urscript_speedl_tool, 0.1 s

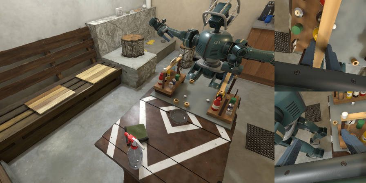R 278 444 1281, 72 56 -40, -49 0 -87, 92. L 576 566 798, -1 100 0, -81 0 59, 23. Base. Camera 784, -2 63 78, 100 3 0

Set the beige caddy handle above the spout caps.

speedl(in_tool([0.000, 0.000, 0.000, 0.00, 0.00, 0.00]), a=5) # right
rq_move(41) # right
speedl(in_tool([0.019, -0.116, -0.032, 0.02, -0.04, 0.05]), a=5) # left
rq_move(225) # left
set_base([0.000, 0.000, 0.00])
